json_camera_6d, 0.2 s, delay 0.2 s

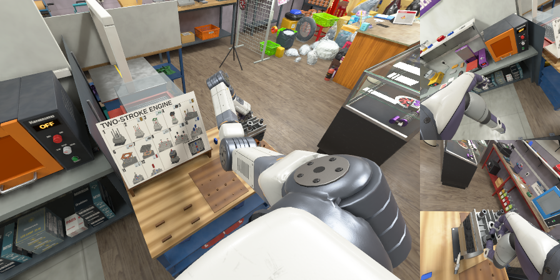R 138 -89 869, 0 68 73, 99 11 -10, 4, tips 16 34 107, 18 60 108, 6 45 63, -10 43 56, -22 42 51. L -575 320 113, 12 58 80, 70 52 -49, 96, tips 15 12 123, 21 -106 124, 4 -106 125, -13 -107 122, -28 -104 102. Base. Head -44 47. Camera 815, 0 -68 -73
{"right": {"position": [0.138, -0.089, 0.869], "rotation": [0.146, -0.723, 0.675, 0.989, 0.105, -0.102], "gripper": 0.004, "thumb": [0.016, 0.034, 0.107], "index": [0.018, 0.060, 0.108], "middle": [0.006, 0.045, 0.063], "ring": [-0.010, 0.043, 0.056], "little": [-0.022, 0.042, 0.051]}, "left": {"position": [-0.575, 0.320, 0.113], "rotation": [0.704, -0.622, 0.344, 0.700, 0.522, -0.487], "gripper": 0.096, "thumb": [0.015, 0.012, 0.123], "index": [0.021, -0.106, 0.124], "middle": [0.004, -0.106, 0.125], "ring": [-0.013, -0.107, 0.122], "little": [-0.028, -0.104, 0.102]}, "base": [0.000, 0.000, 0.000], "head": [-0.770, 0.819]}

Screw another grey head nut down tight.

{"right": {"position": [0.140, -0.091, 0.871], "rotation": [-0.622, -0.569, 0.537, 0.783, -0.452, 0.428], "gripper": 0.012, "thumb": [0.017, 0.028, 0.106], "index": [0.017, 0.066, 0.108], "middle": [0.006, 0.045, 0.070], "ring": [-0.010, 0.041, 0.061], "little": [-0.022, 0.040, 0.055]}, "left": {"position": [-0.574, 0.319, 0.113], "rotation": [0.704, -0.621, 0.345, 0.700, 0.522, -0.487], "gripper": 0.096, "thumb": [0.015, 0.012, 0.123], "index": [0.021, -0.106, 0.124], "middle": [0.004, -0.106, 0.125], "ring": [-0.013, -0.107, 0.122], "little": [-0.028, -0.104, 0.102]}, "base": [0.000, 0.000, 0.000], "head": [-0.769, 0.819]}
